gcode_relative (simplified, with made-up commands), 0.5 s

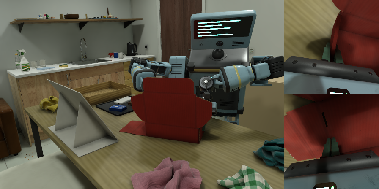R 605 -279 15, 1 -1 -100, 11 99 -1, 3. L 606 -42 41, 55 -4 -84, -7 -100 1, 9. Base. Camera 1561 56 475, -90 -35 -27, -35 93 -6

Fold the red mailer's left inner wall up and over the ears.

T1 G91 G1 X-0.2 Y0.0 Z4.2 A0.1 B-0.3 C-0.3 S19.5
T2 G91 G1 X0.0 Y0.3 Z-0.3 A0.1 B-0.3 C0.1 S4.6
